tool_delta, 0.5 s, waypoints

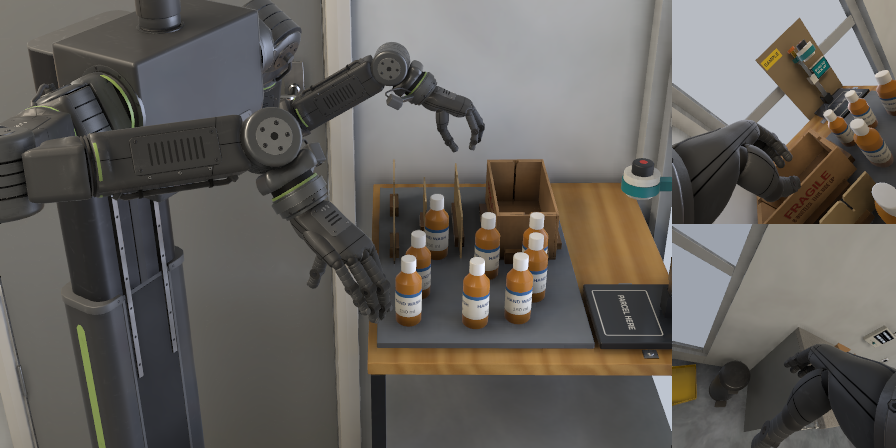R -6 667 1012, 0 100 0, 82 0 -57, 81, tips 13 -10 103, 18 89 104, 3 90 105, -11 90 102, -24 88 86. L 210 830 1748, 24 97 -6, -95 25 19, 20, tips 13 -23 105, 18 -55 106, 3 -55 105, -10 -56 102, -23 -58 92. Base. Camera 1044, -2 49 87, 100 3 0

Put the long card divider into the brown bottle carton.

R500500500500500500500 L486506504498498500501t500500500i500499500m500500500r500500500l500500500
